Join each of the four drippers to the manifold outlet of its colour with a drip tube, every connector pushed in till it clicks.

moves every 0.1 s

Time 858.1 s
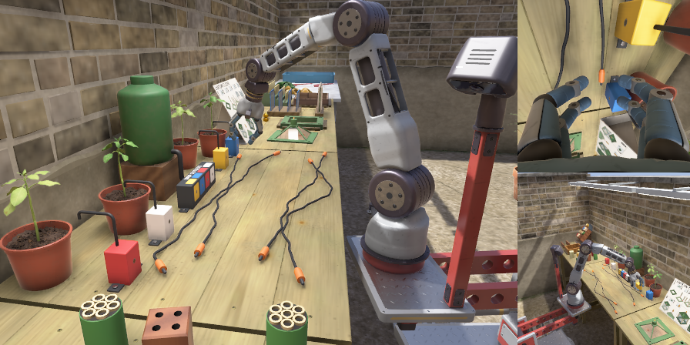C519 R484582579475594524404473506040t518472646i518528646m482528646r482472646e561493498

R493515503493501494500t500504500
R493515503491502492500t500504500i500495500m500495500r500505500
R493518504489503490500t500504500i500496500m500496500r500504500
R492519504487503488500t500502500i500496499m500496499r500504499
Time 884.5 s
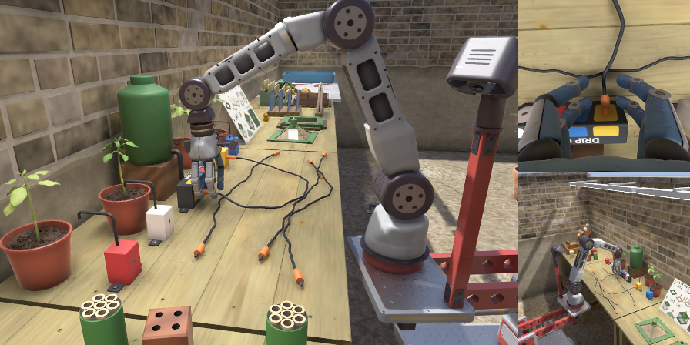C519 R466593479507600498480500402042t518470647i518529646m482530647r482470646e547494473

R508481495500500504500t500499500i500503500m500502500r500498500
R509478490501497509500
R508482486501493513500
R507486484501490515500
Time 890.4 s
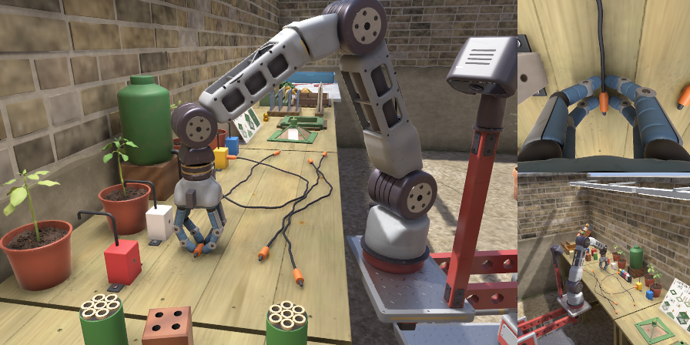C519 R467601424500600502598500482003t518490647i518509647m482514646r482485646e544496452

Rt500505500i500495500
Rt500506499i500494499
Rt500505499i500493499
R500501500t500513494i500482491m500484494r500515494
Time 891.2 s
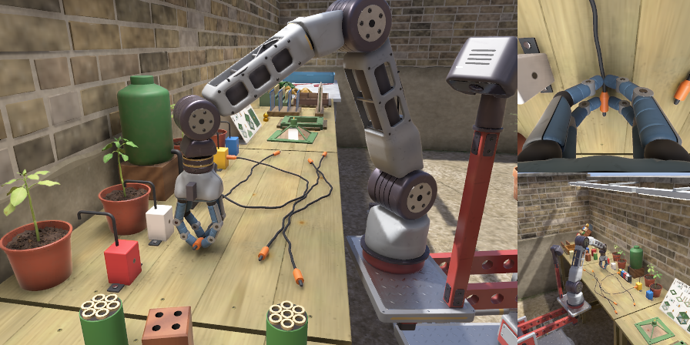C519 R467597424497600501597503477000t518493647i518508648m482513646r482489645e548494454

R502486501495514507500
R502487501495516507500
R502487502494517507500
R503487502494517507500
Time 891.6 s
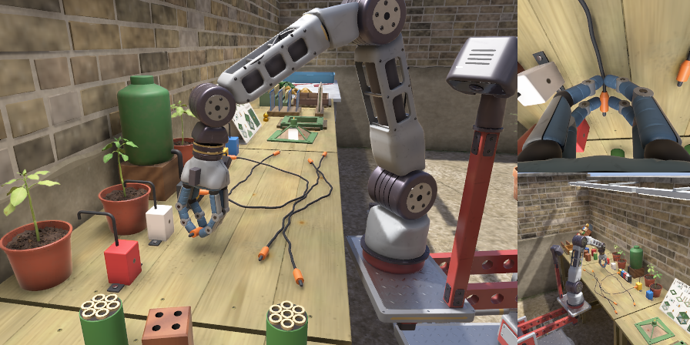C519 R467591424486599496589511456000t518493647i518508648m482513646r482489645e556491457

R503487503493517507500
R503488502493517506500
R503488503493517504500
R504488504494518502500
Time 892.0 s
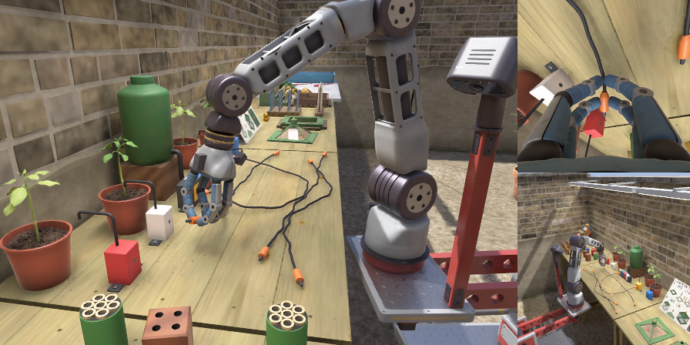C519 R468586425476597491575512434000t518493647i518508648m482513646r482489645e564488461

R504487505494518501500
R504488505495518499500
R505491508496518498500
R504495509496519497500
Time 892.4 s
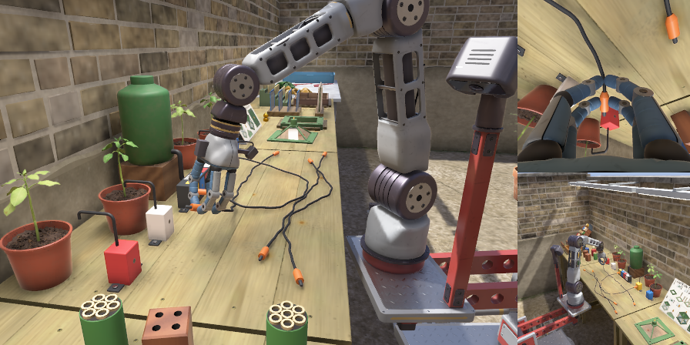C519 R470581428474596490555506417000t518493647i518509648m482513646r482489645e569487463

R502501510497519495500
R499506508498518494500
R496510507499517492500
R495511505499517491500
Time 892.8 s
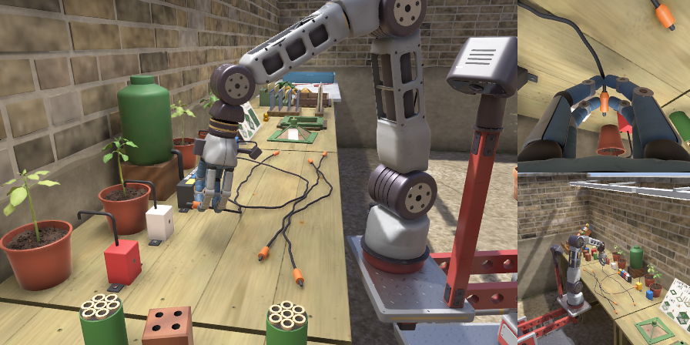C519 R470583431480598493531500405000t518493647i518509648m482513646r482489645e566488463

R493511504500517490500
R494510503501516491500
R492511502501516491500
R492510502501517491500
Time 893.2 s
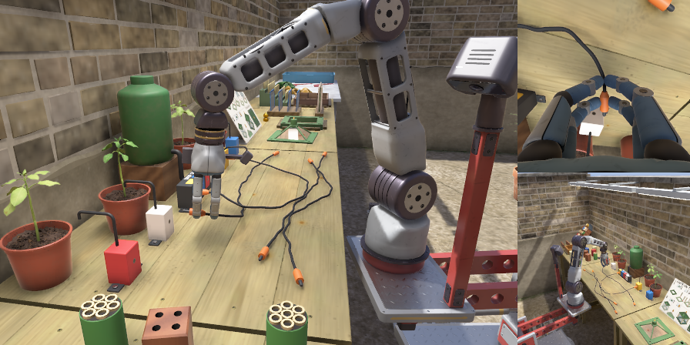C519 R468587433492600496507497400000t518493647i518509648m482513646r482489645e557490460

R491511502501517492500
R491510502502515493500
R490510502502511494500
R490509502501507496500
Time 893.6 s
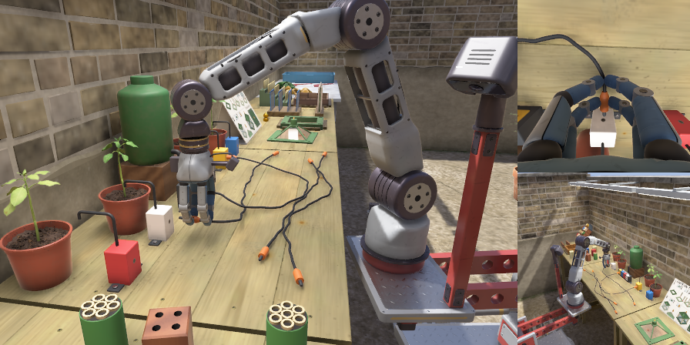C519 R464592434502600499486499401000t518493647i518509648m482513646r482489645e547494458

R493506501
hold
hold
hold
hold
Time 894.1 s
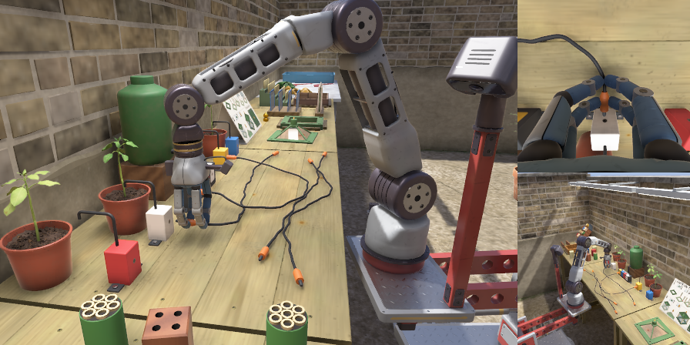C519 R463593434504600499483500401000t518493647i518509648m482513646r482489645e544495457

R499500500
R497501500500500499500
R494501501500500498500
R493501501499499497500
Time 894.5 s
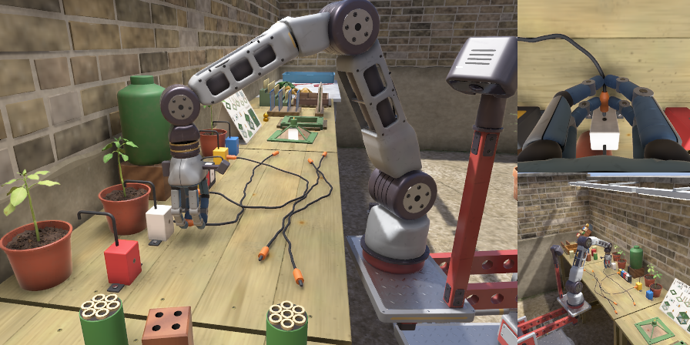C519 R461593434505600499483500401000t518493647i518509648m482513646r482489645e543496457

R494500501499499497500
R494500501
R494500501
R494501501
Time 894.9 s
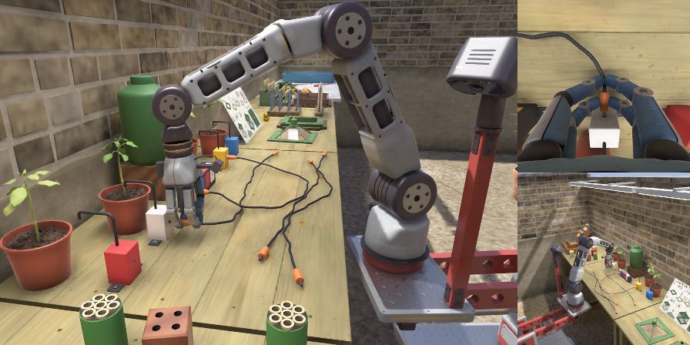C519 R459593435508600498484499401000t518493647i518509648m482513646r482489645e539498457

R494500501
R494500501
R493500501
R494500501
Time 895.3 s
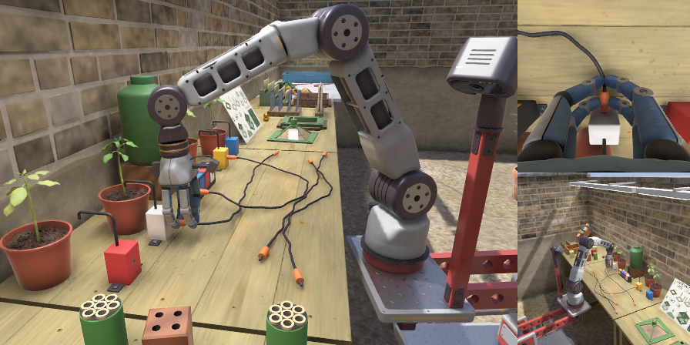C519 R457593435508600498484500401000t518493647i518509648m482513646r482489645e537499457

R493500501500500500500
R492500501
R491500501
R493500501
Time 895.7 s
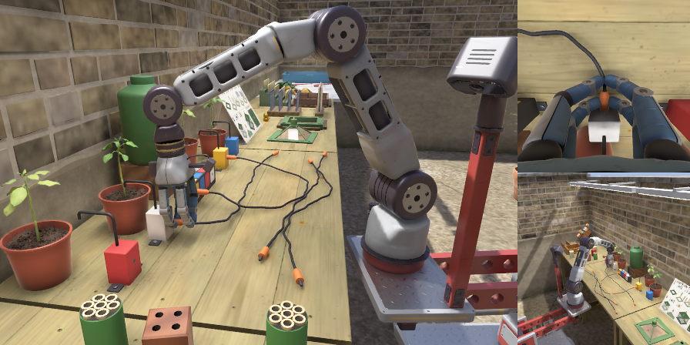C519 R455593435509600498484500401000t518493647i518509648m482513646r482489645e536500457

hold
hold
R498501500
R501501499
R502500499
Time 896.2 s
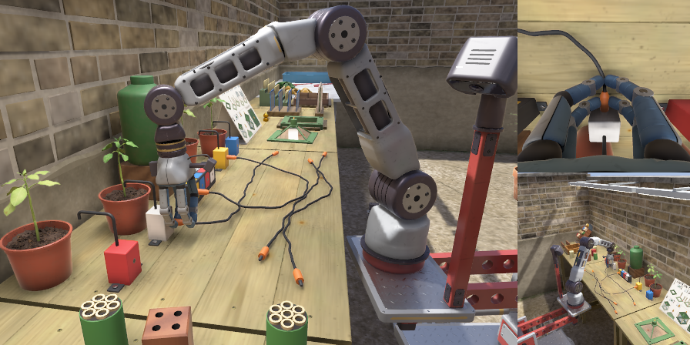C519 R456593435508600498484499401000t518493647i518509648m482513646r482489645e536499457

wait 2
R500501500t500526483i500461472m500465478r500534479
Rt500508493i500482488m500483491r500515492
Rt500486499i500510497m500507499r500491500
R500500500t500479500i500521499m500516501r500483501
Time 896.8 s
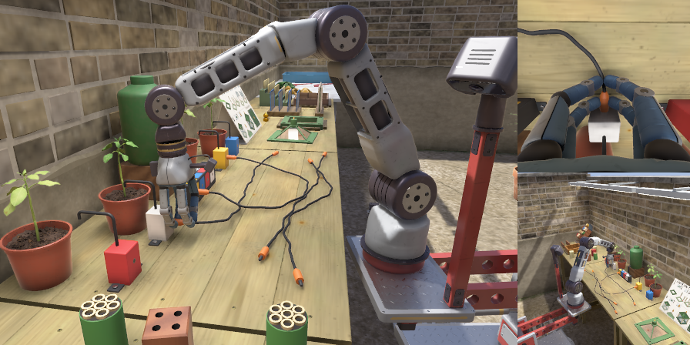C519 R456593435508600498484499401001t518491645i518508646m482513645r482487645e537499457

Rt501476501i500525500m500519501r500481501
R500498501t500486500i500517501m500514501
R505491504t500496500i500506500m500505500r500494500
R511482511500501502500t500501500r500499500
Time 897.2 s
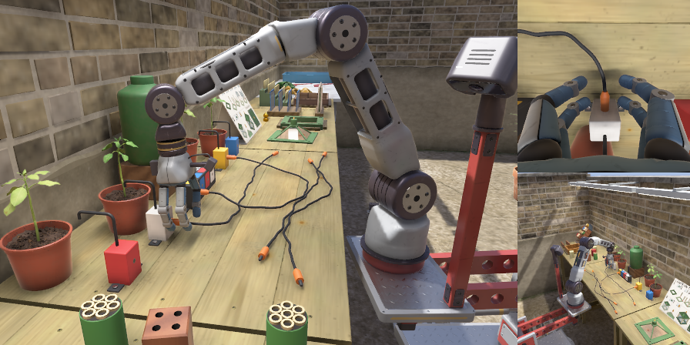C519 R456592436508600498484500401045t518469646i518530646m482530646r482469646e538499457

R517478525499503506500r500501500
R521480539499507510500
R521485543499511513500t500501500
R518490539499514513500
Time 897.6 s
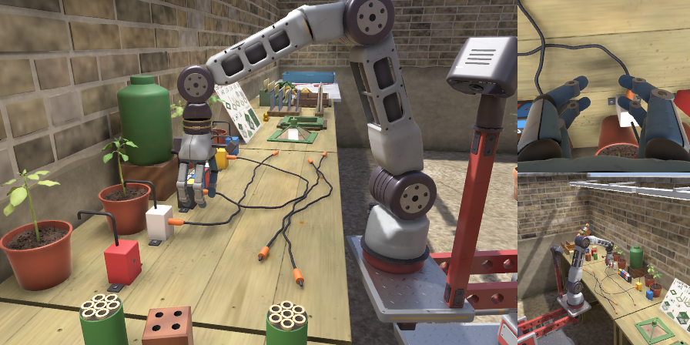C519 R464584449495600497475496403043t518470646i518530646m482530646r482470646e555491464

R516494537498515513500
R515495536498515513500
R515495537499515513500
R515495538499516511500
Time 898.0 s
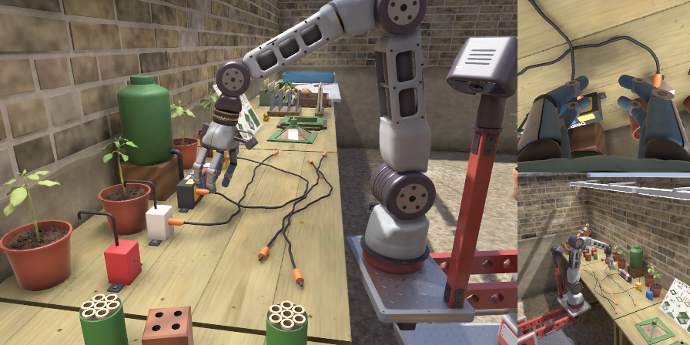C519 R470582464475597498456487411042t518471646i518530646m482530646r482470646e573486469

R516495542499518508500
R517496545498519505500
R517496547498520503500
R517497548498520501500
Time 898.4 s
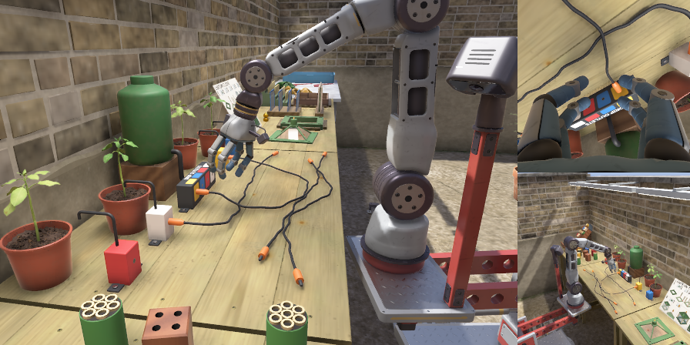C519 R477580483467594503436480426042t518471646i518530646m482530646r482470646e584485470

R517497548499520500500
R517498548499520500500
R516498548498521500500
R516498548498521500500
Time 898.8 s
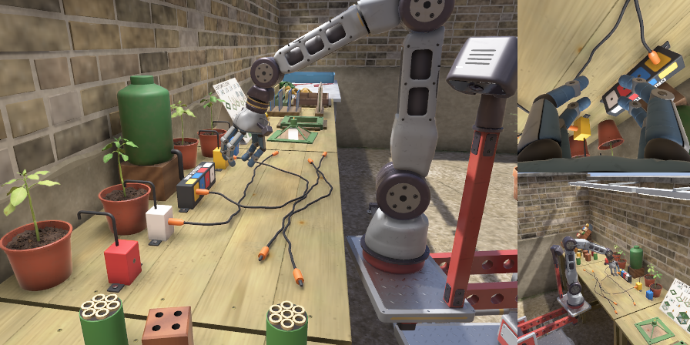C519 R485579503468594509417477449042t518471646i518530646m482530646r482470646e587485470

R516498549499520500500
R516499549499520501500
R516500548499520501500
R517500548499520501500
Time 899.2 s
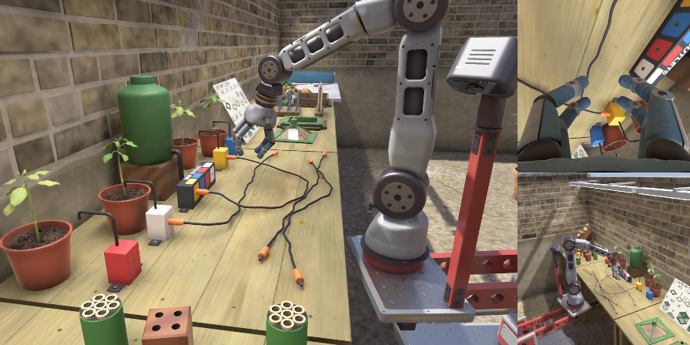C519 R492578523470594516406475475042t518471646i518530646m482530646r482470646e586485471

R516500549498520501500
R516500549498521501500
R516501548499521501500
R515501548500520501500
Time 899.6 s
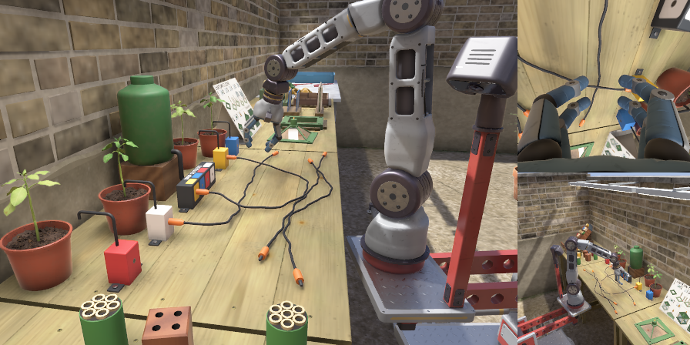C519 R499579544474594521404473504042t518471646i518530646m482530646r482470646e582486474

R515501548501520501500
R515502548501520502500
R516502548500520502500
R515503549499520503500
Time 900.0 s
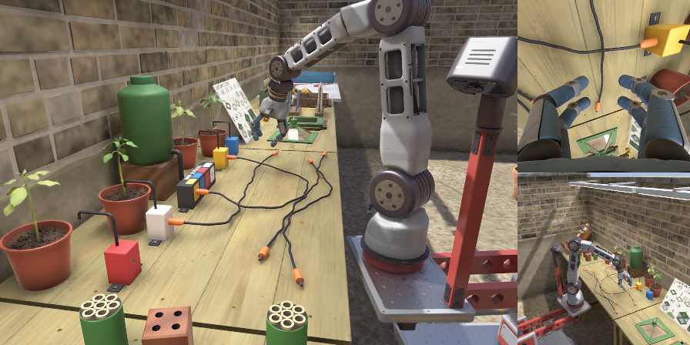C519 R506579564479594527410470532042t518471646i518530646m482530646r482470646e577486481

R516505551499518503500
R516506550499516503500
R513509540499510502500
R509510527500505501500
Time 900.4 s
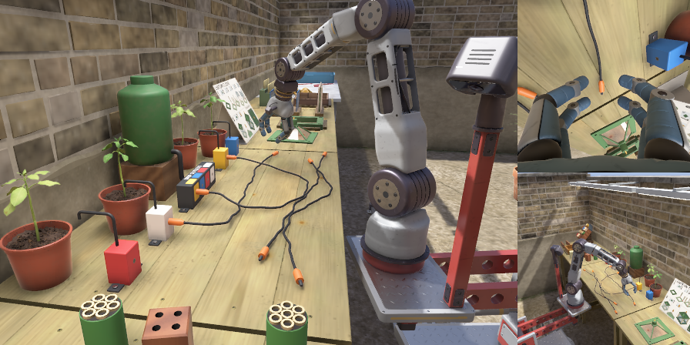C519 R513582584481594529420468551042t518471646i518530646m482530646r482470646e573489492

R505507514
hold
hold
hold
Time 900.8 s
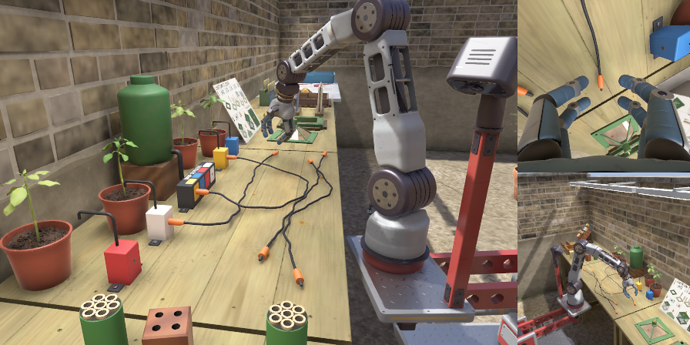C519 R514583587481594530421468552042t518471646i518530646m482530646r482470646e572490495

hold
R498504502498499499500t500501500i500499500m500499500r500501500
R497509504496499498500t500504500i500495500m500495500r500505500
R497512505493499496500t500508500i500492500m500492500r500508500
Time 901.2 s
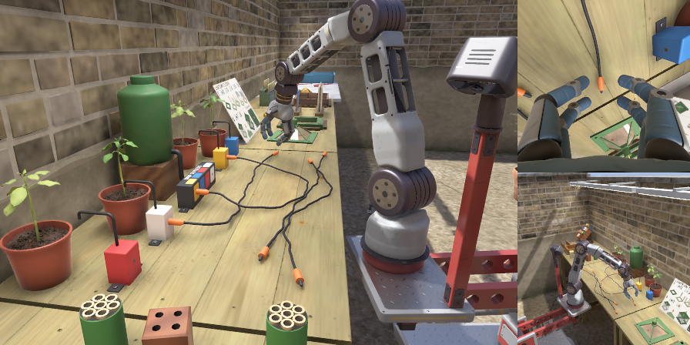C519 R513586588483595526420471553038t518473646i518527646m482527646r482473646e570490497

R497512505490499494500t500504500i500491500m500491500r500509500
R496514507488498493500t500504500i500496500m500496500r500504500
R496516507486498492500t500504500i500496500m500496500r500504500
R497515506487498492500t500508498i500491497m500491497r500509497
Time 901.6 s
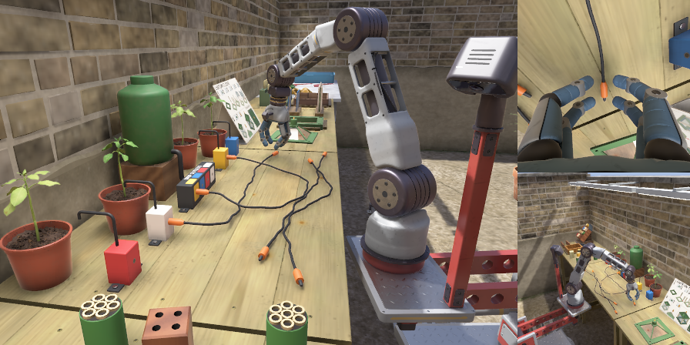C519 R512592590492599508417489554025t518480646i518521646m482521646r482479646e564496508

R497514505489498493500t500500501i500499500m500499500r500501500
R498515503492499496500t500501500i500499500m500498500r500501500
R498518502495499497500t500508497i500488496m500488496r500512496
R499516501t500500501i500501501m500501501r500499501
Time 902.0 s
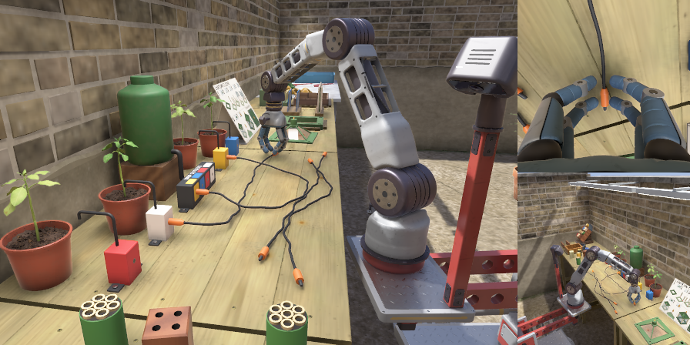C519 R511598591499600498415500553011t518485645i518513644m482513644r482487644e558501517

R499514501t500498501
R500507500i500508503m500508503
R500503500r500496501
hold
Rm500503501
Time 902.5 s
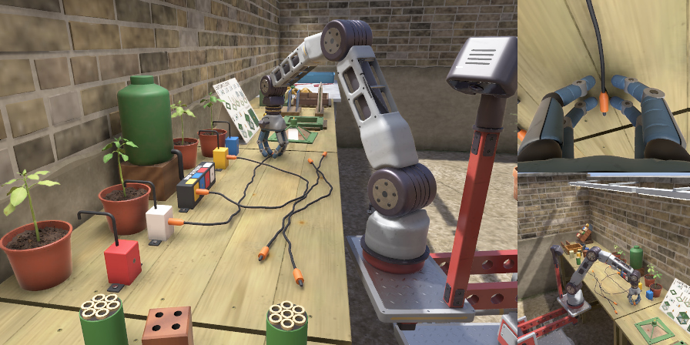C519 R511601591499600498415500553022t518481647i518519647m482517646r482482646e557502519

Rt500502500i500498500m500500501r500501501
R500502500t500505500i500495500m500496501r500504501
R501503500
Rt500505500i500495500m500495500r500505500
Rt500505500i500495500m500494500r500506500
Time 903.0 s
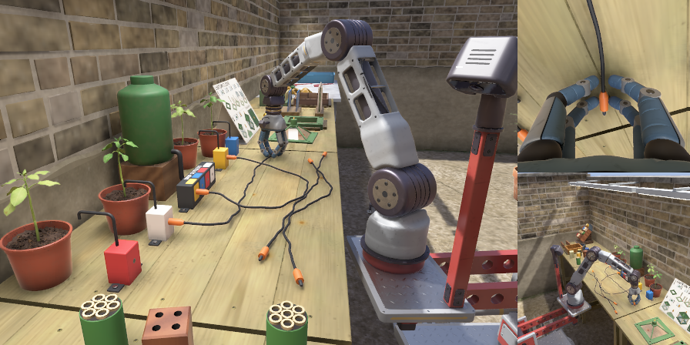C519 R512601591499600498415500553011t518487647i518514647m482515647r482485647e557502518

R500504500t500505500i500495500m500494500r500506500
Rt500505500i500495500m500499500r500501500
Rt500505500i500495500
Rt500505500i500495500m500500499
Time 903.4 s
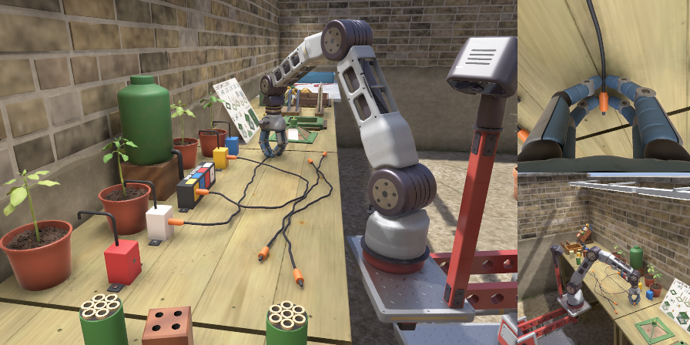C519 R512601591499600498415500553002t518491647i518510647m482514647r482485647e557502518

Rt500506500i500494500
Rt500507499i500493499
Rt500504498i500496498m500498499r500503499
Rt500515492i500479489m500481492r500519492
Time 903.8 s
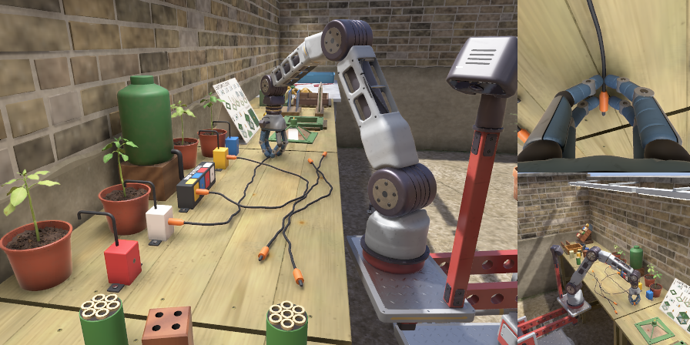C519 R512601591498600498415500553001t518492648i518510648m482514647r482485647e557502519

Rt500526485i500465478m500466482r500534482
R500502499t500533479i500456468m500458473r500541473
R500492497501499501500t500532479
R499481494503498502500
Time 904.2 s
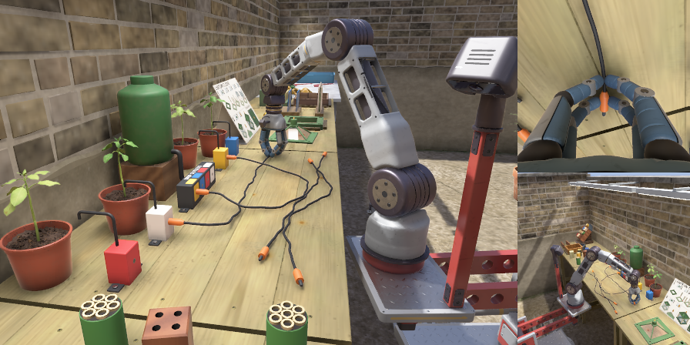C519 R512599591497600499415498552000t518493647i518509648m482512646r482488646e558502518

R498474489507494503500
R497476484510490505500
R496480480511487506500
R496484479511485505500
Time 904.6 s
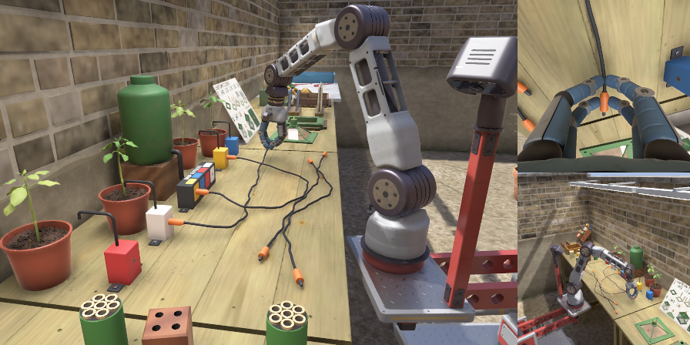C519 R510590584490599512409486538000t518493647i518510648m482512646r482488646e564494506

R496487478512485504500
R496489477512485504500
R495490476511484504500
R494491474509483502500
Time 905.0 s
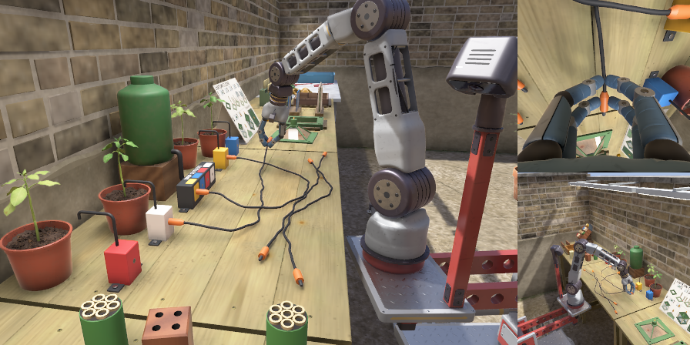C519 R508585575481595525404477513000t518493647i518510648m482512646r482488646e571489492

R494491472507482500500
R493493471504481498500
R492493471503481497500
R492494471503481496500
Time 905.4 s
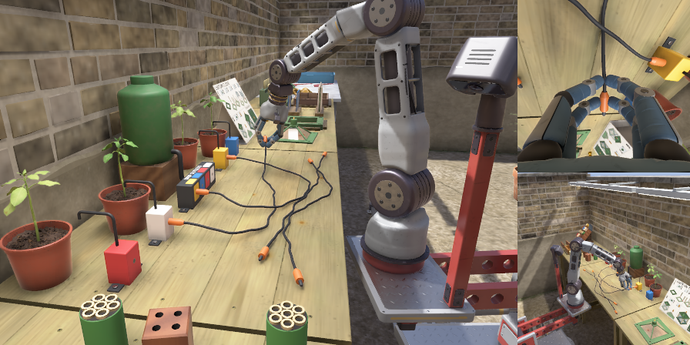C519 R504582563477594526403480485000t519493647i518510648m482512646r482488646e576487483

R492495470503481496500
R492497470502481496500
R492497470502480497500
R492498470502480497500
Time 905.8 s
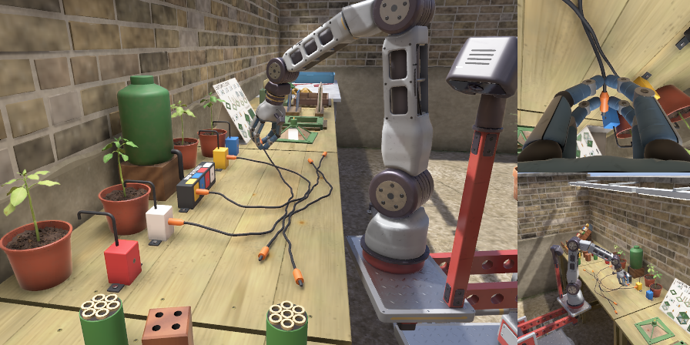C519 R501580550475594523410486458000t519493647i518510648m482512646r482488646e579486478

R491498470503481497500
R491500470503481497500
R491500470503481498500
R490501471502481498500
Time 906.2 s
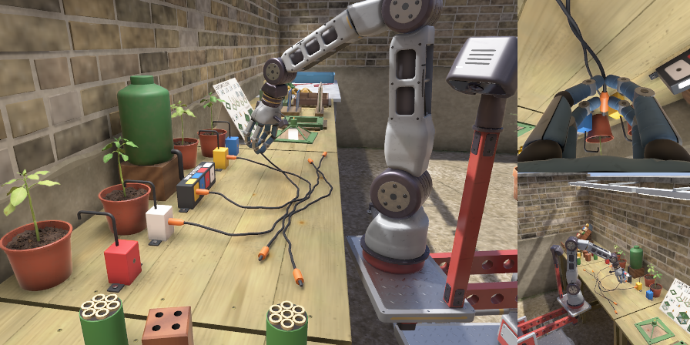C519 R496580538473594520425492434000t519494647i518510648m482512646r482488646e583486474

R490502471502481497500
R489504471502481496500
R489504473500481494500
R489505475498482492500
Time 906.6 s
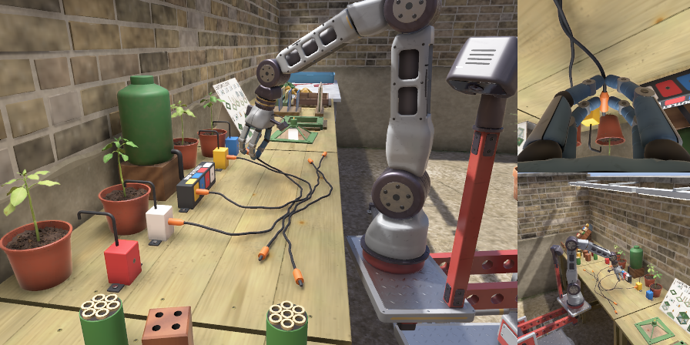C519 R492582526475596514446498416000t519494647i518510648m482512646r482488646e583485473

R489506478497484490500
R488507479497485489500
R487508481496485488500
R487509482496484488500
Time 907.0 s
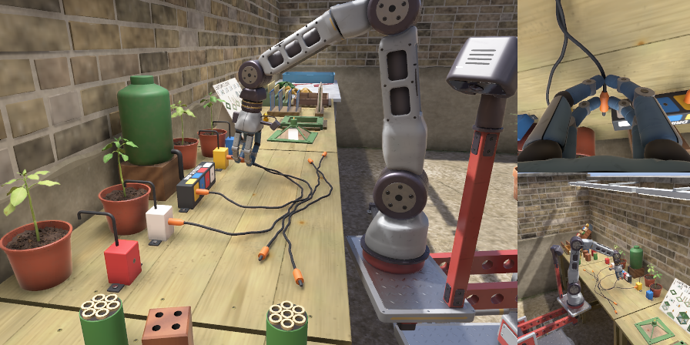C519 R487585517489599505466501406000t519494647i518510648m482512646r482488646e574486476

R485513483496485488500
R482516485496487489500
R481518491496491492500
R482516497498495495500
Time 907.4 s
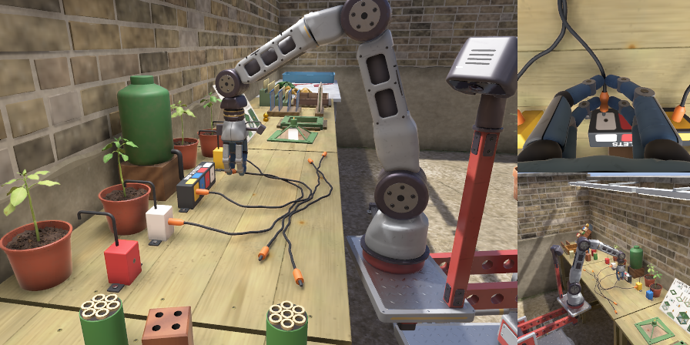C519 R480591512502600499482500402000t519494647i518510648m482512646r482488646e560490481

R489510500499498498500
R496504500
hold
hold
hold
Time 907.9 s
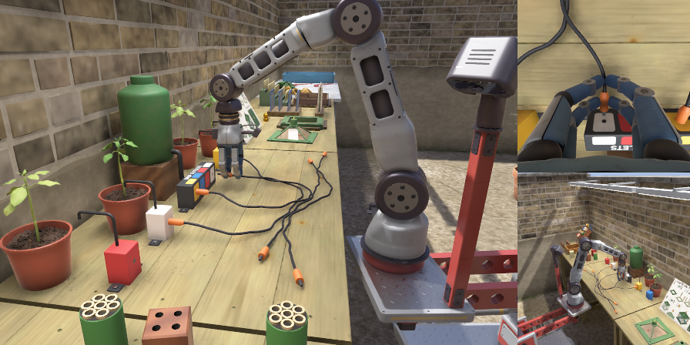C519 R478593512503600499483499401000t519494647i518510648m482512646r482488646e555491482

R499500500
R496500501500499499500
R494500501
R494500501500498499500
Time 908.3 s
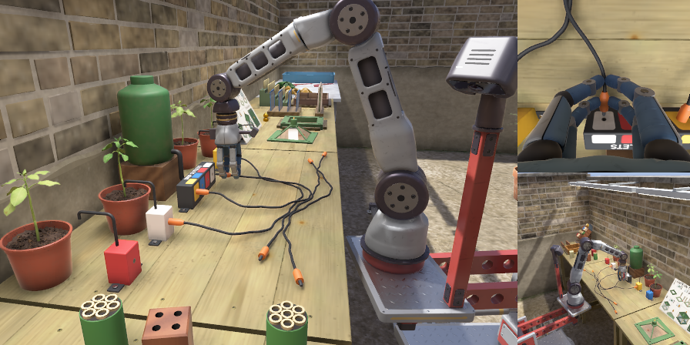C519 R477593513504600499484499401000t519494647i518510648m482512646r482488646e554492482

R495500501
R494501501
R494500501
R494500501
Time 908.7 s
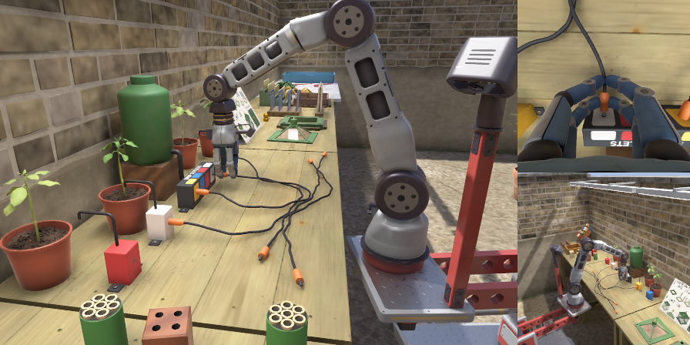C519 R474593513504600499485500401000t519494647i518510648m482512646r482488646e552493483

R494500501
R494500501
R494499501
R493500501
